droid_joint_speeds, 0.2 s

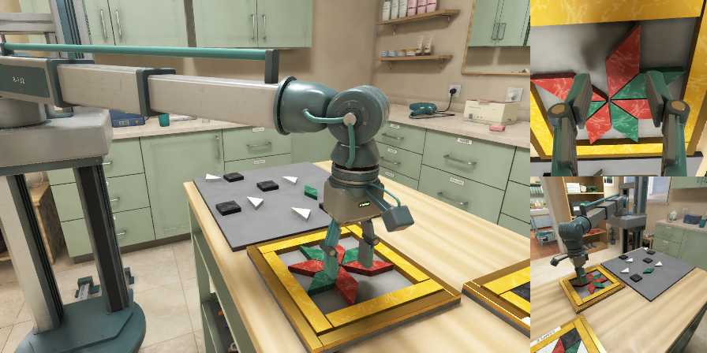R joints -40 86 225 230 0 -86 41, 753 582 55, 0 0 -100, -2 -100 0, 50. Torso joints 671. Base. Camera 1094 316 346, -88 34 -33, 37 93 -3

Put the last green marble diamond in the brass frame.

[-0.22, 0.06, -0.053, -0.053, 0.00, -0.06, 0.54, 0.48, 0.000, 0.000, 0.000, 0.00]
